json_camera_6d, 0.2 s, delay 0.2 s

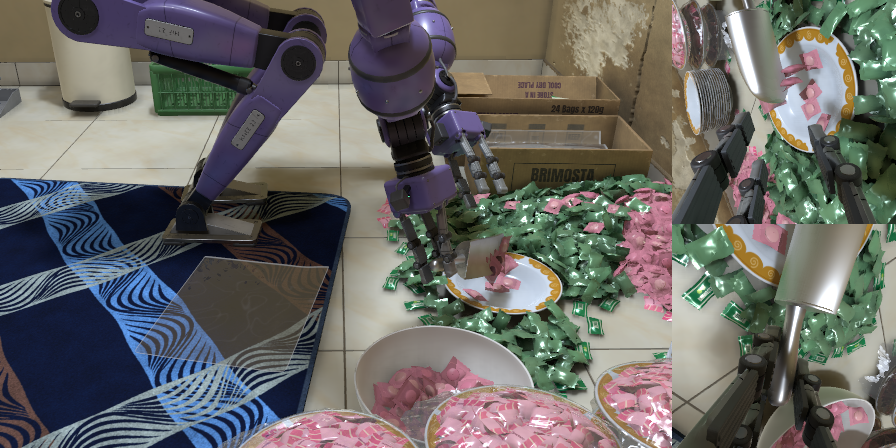R 179 69 1167, 29 94 19, 69 -7 -72, 19. L 282 -64 1355, 29 89 -36, -52 46 72, 50. Camera 745, 0 -88 -47
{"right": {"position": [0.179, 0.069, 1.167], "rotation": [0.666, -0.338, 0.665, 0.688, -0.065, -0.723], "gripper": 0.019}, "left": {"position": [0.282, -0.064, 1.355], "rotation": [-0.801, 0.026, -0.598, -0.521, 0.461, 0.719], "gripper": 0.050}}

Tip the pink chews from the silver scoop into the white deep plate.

{"right": {"position": [0.174, 0.068, 1.174], "rotation": [0.763, -0.276, 0.585, 0.644, 0.235, -0.729], "gripper": 0.000}, "left": {"position": [0.283, -0.064, 1.355], "rotation": [-0.801, 0.024, -0.599, -0.522, 0.461, 0.717], "gripper": 0.050}}
